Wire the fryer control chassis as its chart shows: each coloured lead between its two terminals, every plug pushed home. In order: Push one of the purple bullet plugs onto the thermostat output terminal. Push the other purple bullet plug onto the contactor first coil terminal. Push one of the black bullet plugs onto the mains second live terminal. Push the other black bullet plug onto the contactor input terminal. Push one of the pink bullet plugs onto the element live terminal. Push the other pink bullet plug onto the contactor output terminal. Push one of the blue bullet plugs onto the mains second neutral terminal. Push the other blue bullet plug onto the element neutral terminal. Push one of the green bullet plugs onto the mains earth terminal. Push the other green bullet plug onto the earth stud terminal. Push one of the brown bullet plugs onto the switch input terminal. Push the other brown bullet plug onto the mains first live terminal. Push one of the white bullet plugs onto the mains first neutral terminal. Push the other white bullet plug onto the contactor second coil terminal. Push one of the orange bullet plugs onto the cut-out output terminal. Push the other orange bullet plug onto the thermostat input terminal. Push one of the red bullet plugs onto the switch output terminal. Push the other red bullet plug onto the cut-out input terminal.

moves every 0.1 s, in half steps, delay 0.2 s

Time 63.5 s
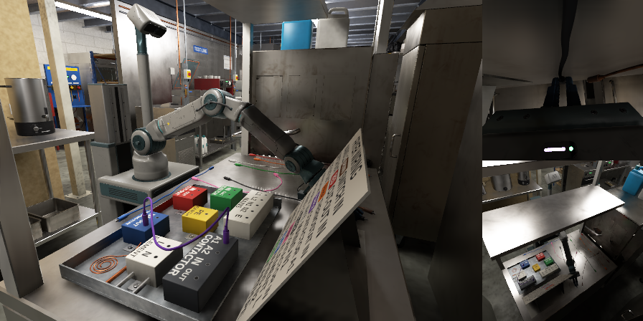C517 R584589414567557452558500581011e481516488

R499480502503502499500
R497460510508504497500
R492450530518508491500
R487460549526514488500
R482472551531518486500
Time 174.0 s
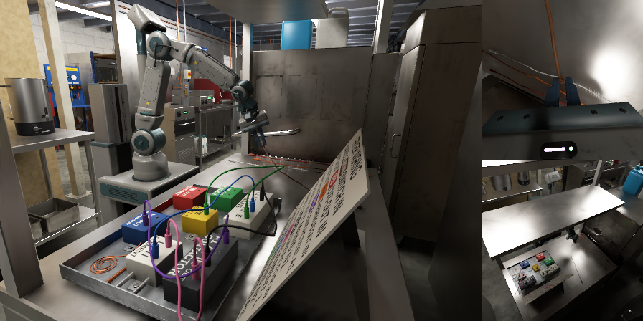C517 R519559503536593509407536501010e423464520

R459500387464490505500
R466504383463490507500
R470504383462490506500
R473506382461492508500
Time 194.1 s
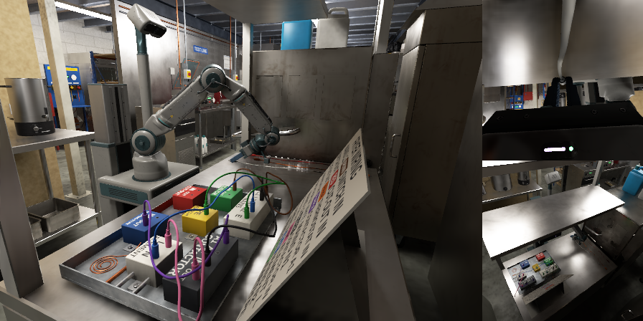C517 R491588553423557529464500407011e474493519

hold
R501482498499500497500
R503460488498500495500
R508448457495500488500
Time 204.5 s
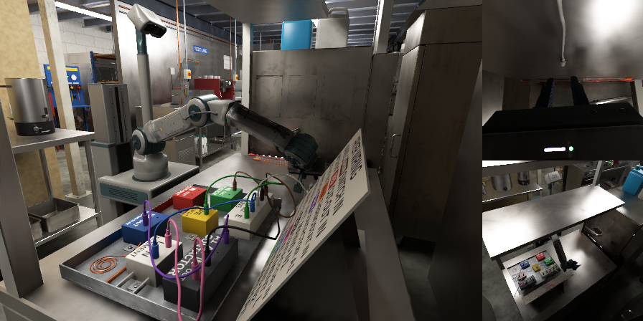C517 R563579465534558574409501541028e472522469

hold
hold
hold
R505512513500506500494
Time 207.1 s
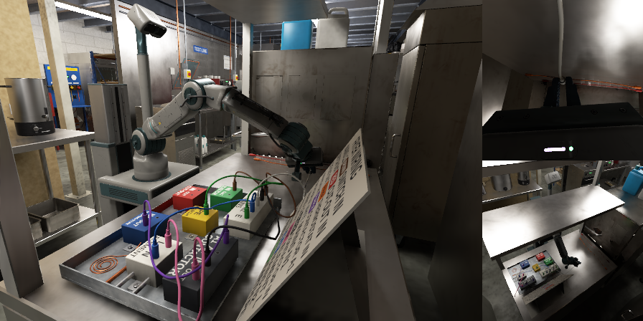C517 R561569466544565562411523539010e465504475

R452450448469486481500
R450452442468486482500
R449458435469486485500
R449462431469486485500
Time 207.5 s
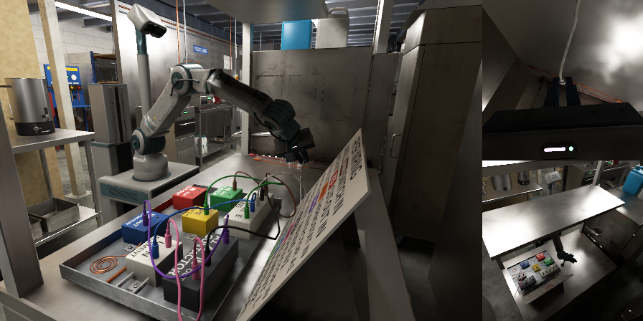C517 R550557453549571550413545521010e455494476

R449466426469486485500
R450468420469484487500
R450472411469484487500
R452476408468484489500
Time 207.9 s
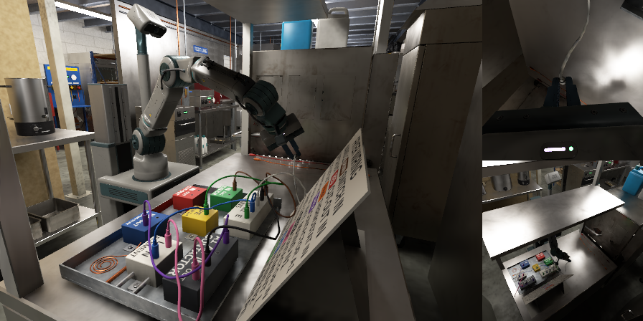C517 R540551439552576540417555503010e447489475

R451476405469484490500
R451478405471486490500
R449480404471486490500
R446480405470486492500
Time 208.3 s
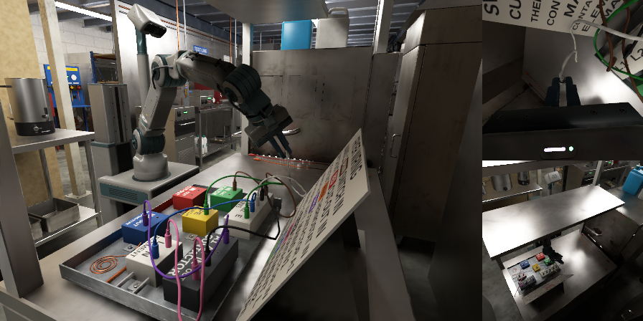C517 R528545416554579528423560478010e442490470

R445480407471486495500
R443482408471486495500
R439480410471486495500
R434480412471484495500
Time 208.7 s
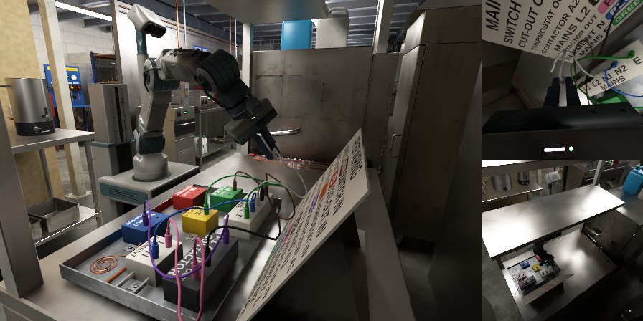C517 R518542399555581518429557459010e438493463

R432482416470484497500
R432486416470484499500
R430492419467484499500
R433500423467482499500
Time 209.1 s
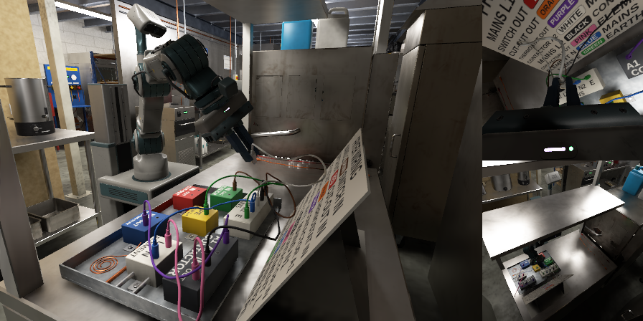C517 R501537379556583505437546437010e432498456

R439508428467482499500
R446520434466482501500
R458538440465484503500
R473552447467484504500
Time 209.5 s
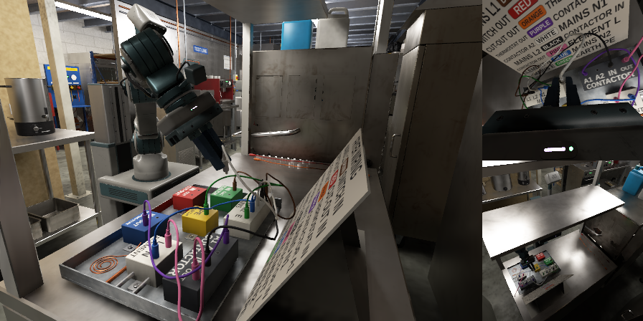C517 R488541364556583492447528420010e427502451

R491572458469484505500
R503586466471486504500
R513582477476488504500
R515570487482492505500
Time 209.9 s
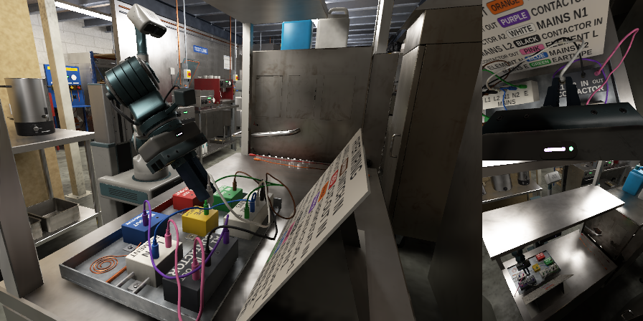C517 R487554356555582482455510411010e424503450

R513550495489494504500
R507534499493496501500
R502516501
hold
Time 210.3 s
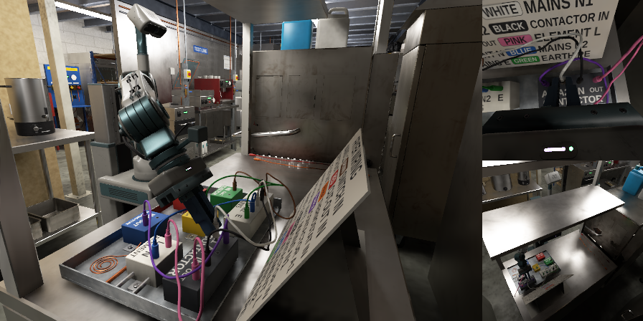C517 R489566354554581477460500408010e425504449

R500498500
hold
hold
R502510501
R504522502
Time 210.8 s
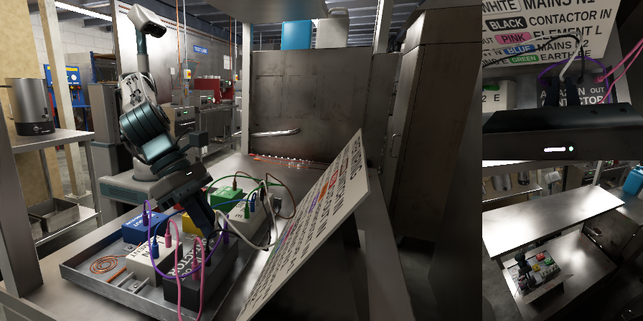C517 R489567354554581477460500408010e425504449

R504524502
R502522501
R500530500
R500542500
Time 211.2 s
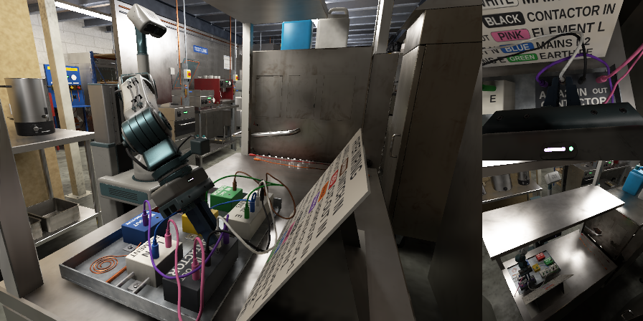C517 R490570354554581477460500408010e425505448

R500540500
hold
hold
hold
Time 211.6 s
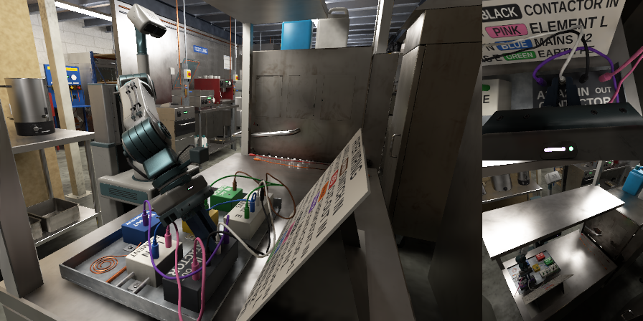C517 R490573355556579475460500408010e424505448

R500510500
R500498500
R500494500
hold
hold
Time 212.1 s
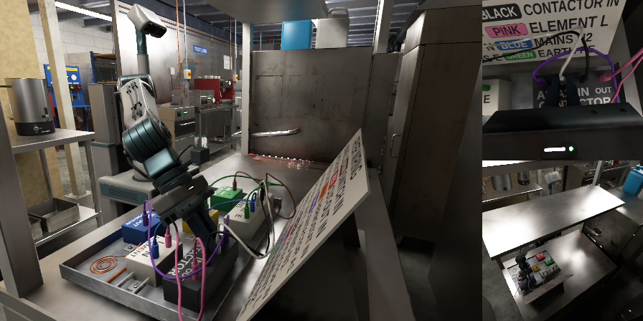C517 R490573354554581477460501408010e425506448

R500498500
R500500500500500500510
R500502500
hold
hold
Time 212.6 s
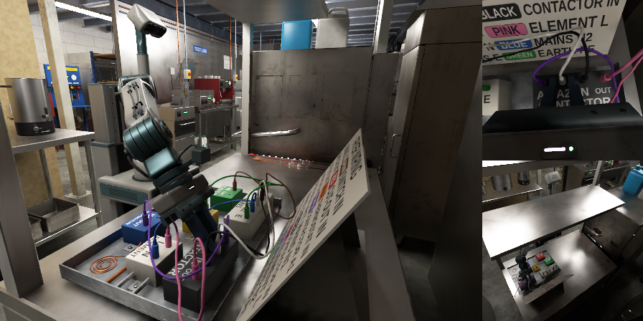C517 R490573354554581477460501408020e425506448

R497498501
R488482507
R477462511
R466436515503500504500
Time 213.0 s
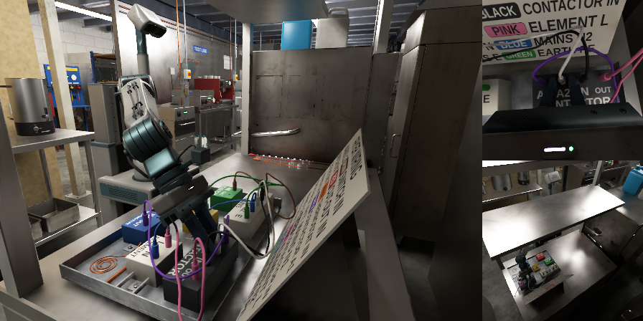C517 R489572355554581477460501408020e425505448

R463418517505500509500
R469408527509500518500
R482408542513500524500
R499428566515500529500
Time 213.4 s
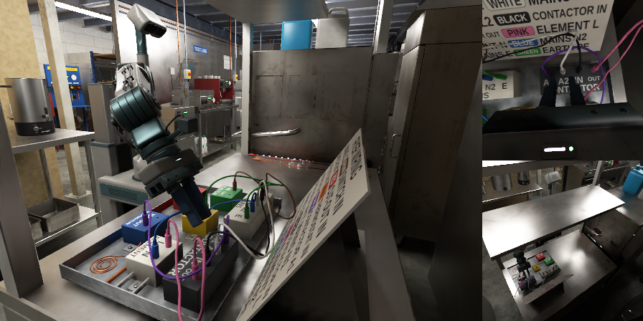C517 R481554360547586481460501408020e423497454

R510448589514500531500
R519472603515500529500
R526488606514500527508
R528500607513500524500
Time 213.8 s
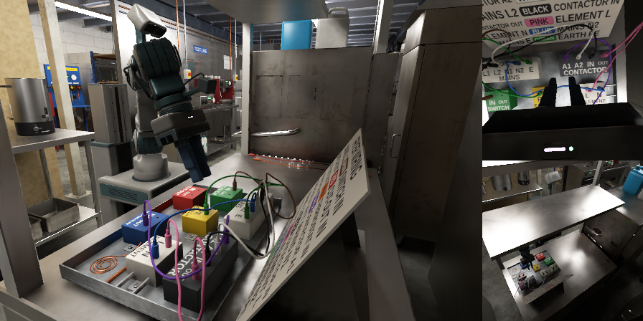C517 R484544378528596490459502409020e429490463

R529504610511500523500
R530508608511500523500
R531510606510500520500
R531512606511500519500
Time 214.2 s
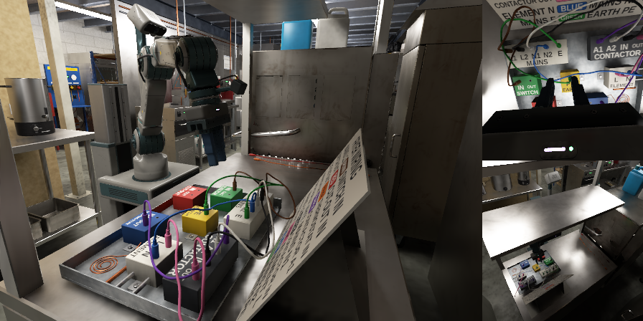C517 R489544398514599497459502409028e435482475

R528512607509502518500
R528512607509500518500
R528512607509500518500
R526512606509500518500
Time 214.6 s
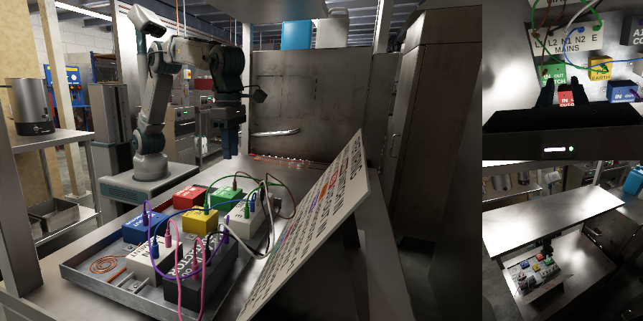C517 R496547421500600503458503409028e438478486

R526512606509500518500
R526512606507500517500
R526514606507500517500
R524514605509500518500
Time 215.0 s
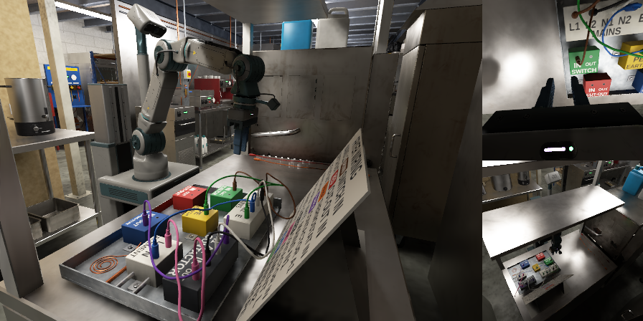C517 R501549443488599509458503410028e441476494

R524514605509500518500
R524516605509500518500
R524518605509500518500
R524520605511502519500
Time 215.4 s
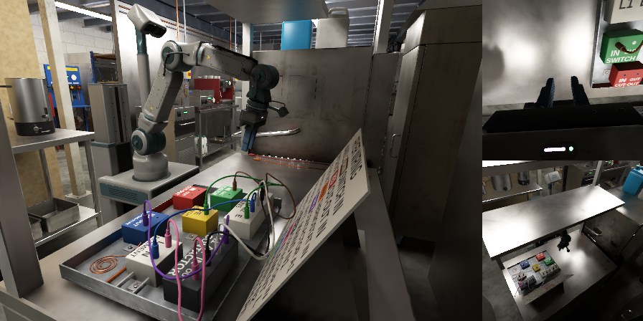C517 R508553469473595515457502410028e446476499

R524522605510502520500
R525524603510500520500
R526528602510500520500
R526530602510500520500
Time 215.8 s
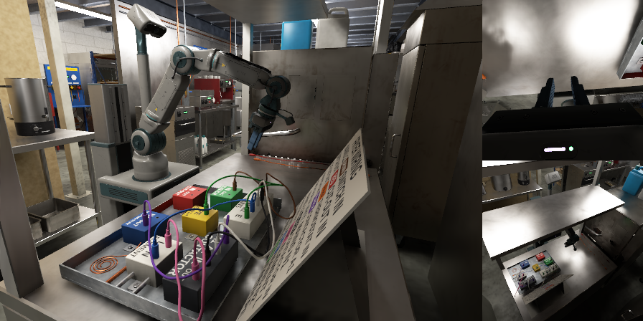C517 R512557488461590521456502410028e454480504

R526530602508500520500
R526530602509500518500
R526530602511500519500
R527530600510502520500
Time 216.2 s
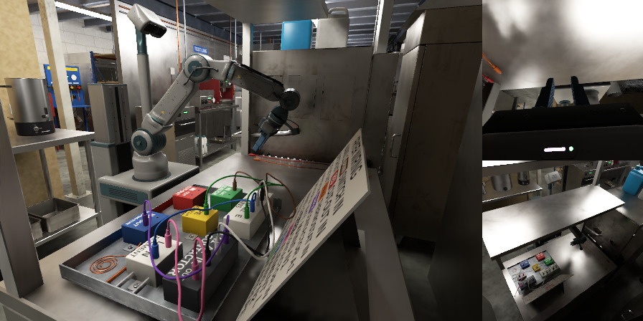C517 R519564513447581527456502410028e465487508

R527532600508502520500
R524530601509500518500
R524530601509500518500
R523528600507500517500
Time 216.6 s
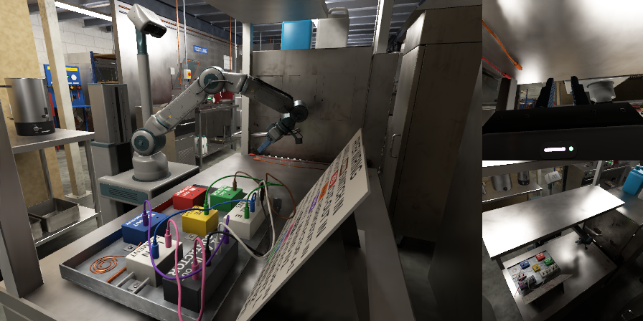C517 R524570531438572532456501410028e477498514

R517528597507500517500
R510526585506500514500
R503526566505502512500
R497524543505502509500
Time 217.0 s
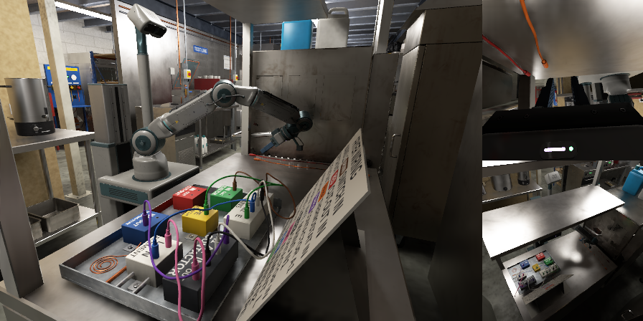C517 R528576551429562534456500410028e486511522

R492520525504500506500
R495512511503500504500
hold
hold
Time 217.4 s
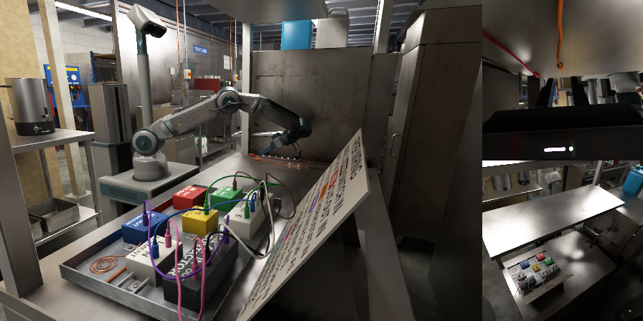C517 R527580558426557536455500410028e488515524

R488510507500502500494
R475522515
R472528516501502498500
R479528512
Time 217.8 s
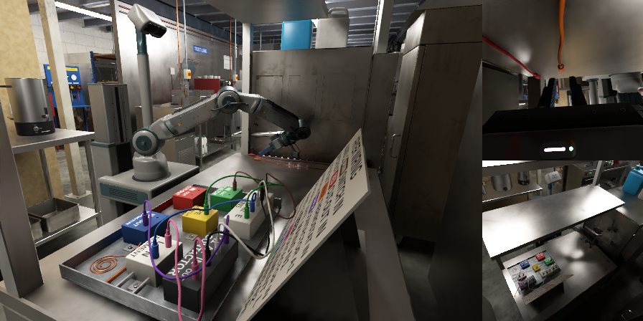C517 R524582560427557537455500411022e488513524

R485526508
R490522506
R495514502
hold
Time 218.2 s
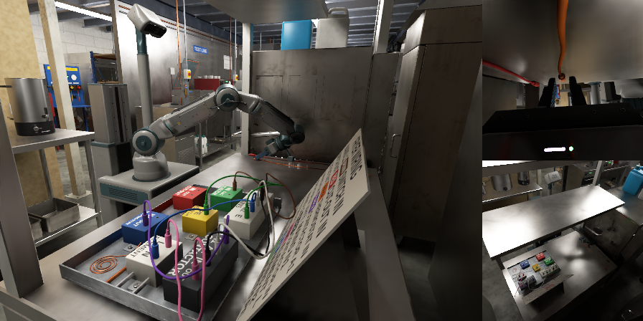C517 R521588562427557538454500411022e487512524

hold
R498504499500500500478
hold
hold
hold
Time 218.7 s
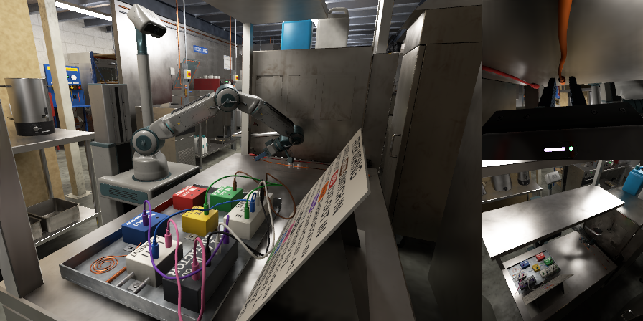C517 R521588561427557538454500411011e487512524

hold
hold
R499482497499500497500
R497460488497500492500
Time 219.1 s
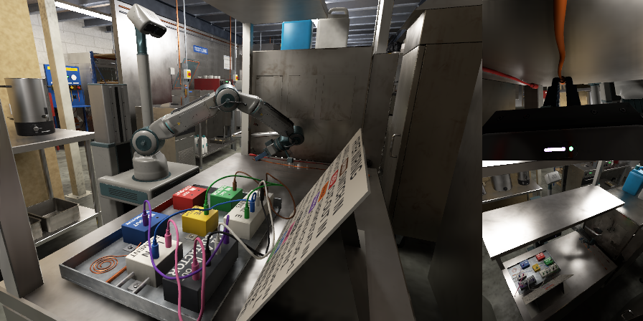C517 R521588561427557538454500411010e487512524

R490446457493500483500
R480452428489500477500
R469462407487500472500
R459470402488500470500
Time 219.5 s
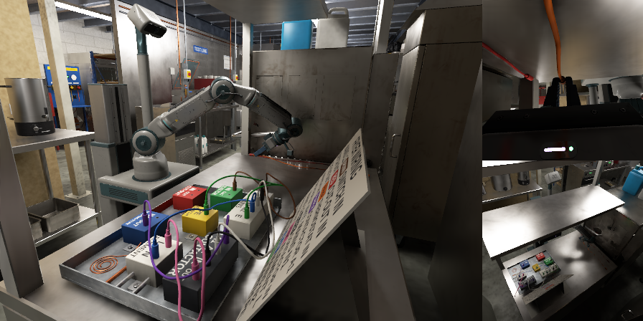C517 R518579553434566535454501411010e479500522

R450476402485500471500
R444482404485500471500
R439486410485498471500
R436486413487498472500
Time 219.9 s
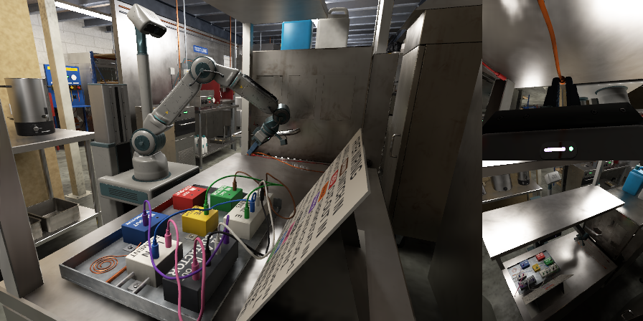C517 R508574533451582528454503411010e460481516

R431486418486498473500
R427488418486500473500
R423490420487500476500
R425488421487500476500
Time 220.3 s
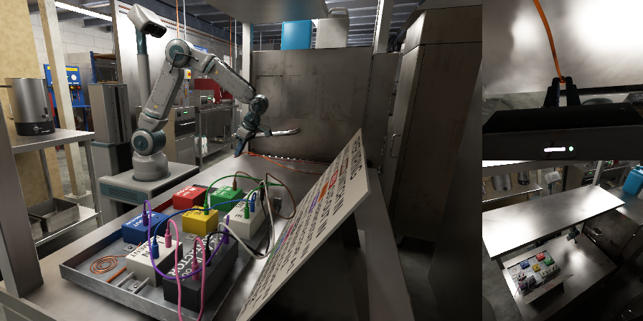C517 R493572515469593519456503410010e438469516

R427488422487498476500
R426486419487498476500
R429486417487500476500
R434486412487500476500
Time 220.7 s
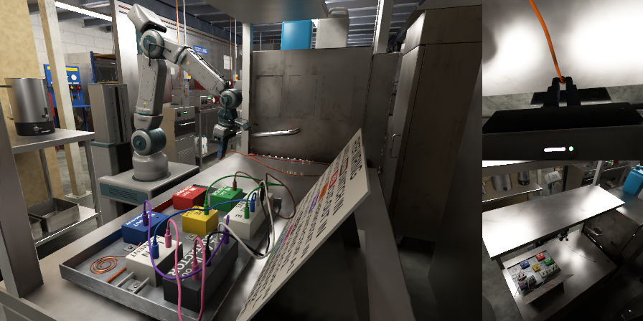C517 R475569496489599509457504410010e416463520

R441486407486500473500
R451484400486500473500
R461484397484500472500
R473484391484500472500
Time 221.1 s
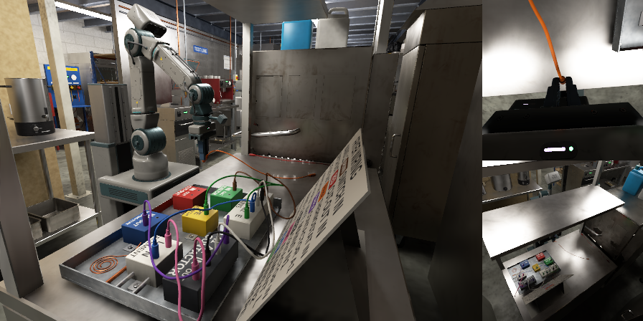C517 R464566479506600501458504409010e401462525

R484484387484500472500
R493486386484500472500
R503490384484500472500
R509492385484500472500
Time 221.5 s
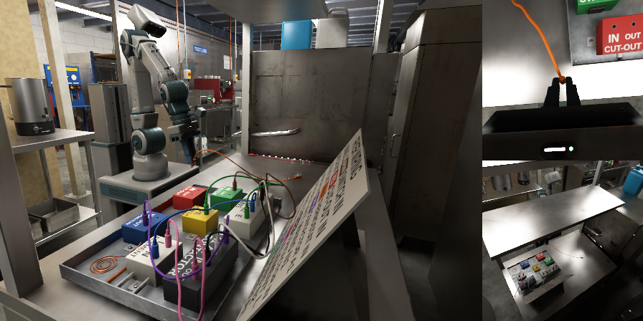C517 R460563456526596491459503409010e400462523

R518496384486500473500
R522502391485500475500
R524508405486500478500
R522514426489500481500
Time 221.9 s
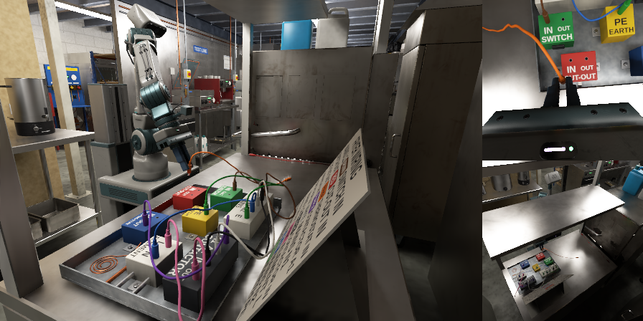C517 R463562432544588482459501409010e411463513

R518518453492500485500
R512520475495500488500
R507514490
hold
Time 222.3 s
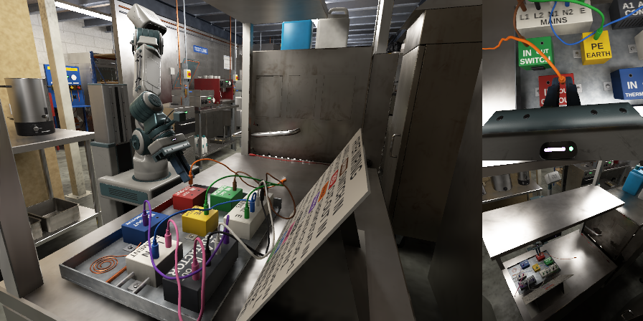C517 R466566420553581476459500409010e418466504

R502500501
hold
hold
hold
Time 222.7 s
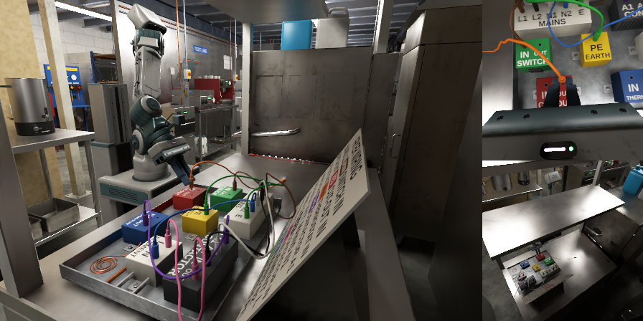C517 R466567420554581476459500409010e418466503

R502500501
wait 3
R499510502
R499520502
R500522500
R500520500
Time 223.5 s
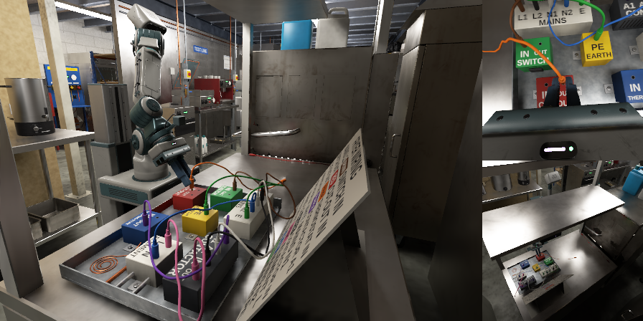C517 R466569420554581476459500409010e419466502

R500524500
R500530500
R500528500
hold
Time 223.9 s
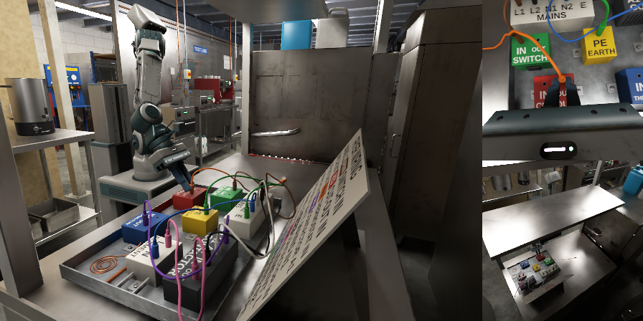C517 R466572420555580476459500409010e421467500

hold
R502510501502500501500
R502504501500500500510
R502502501
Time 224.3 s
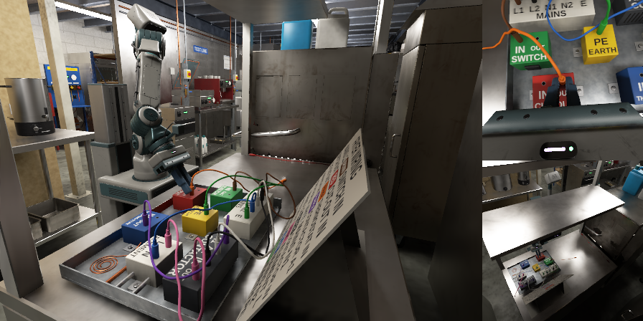C517 R466573420556579475459500409010e421467499

hold
hold
R497496501
R487482505
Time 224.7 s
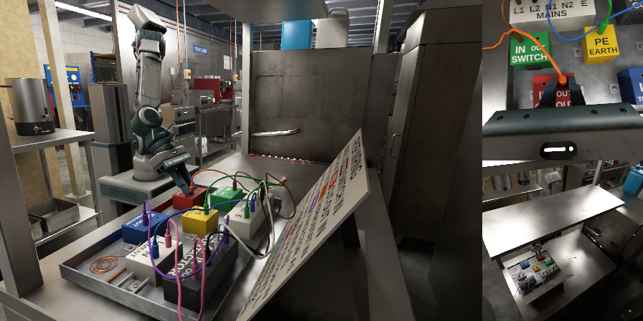C517 R466573420555580475459500409020e421467499

R474464512503500499500
R468442520508504497500
R469432527515510496500
R481432535523514493500
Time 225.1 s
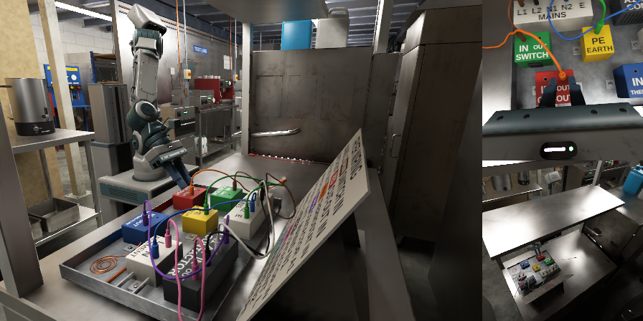C517 R461564423556580477457504410020e415465505

R493440541529518492500
R504450546531520491500
R509458549533520492500
R513464546532520493500
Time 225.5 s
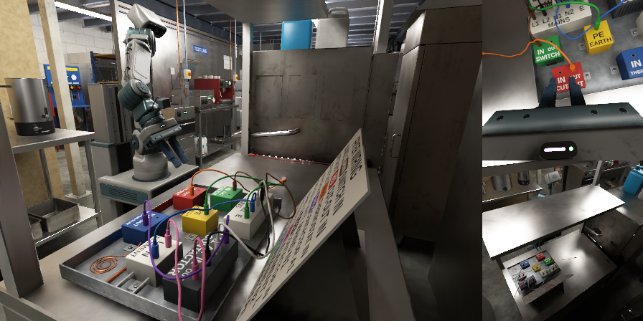C517 R460552433558580486446524419020e406463515

R518470545534520494500
R524476547534520494500
R529482545533520496508
R533488543533518496500
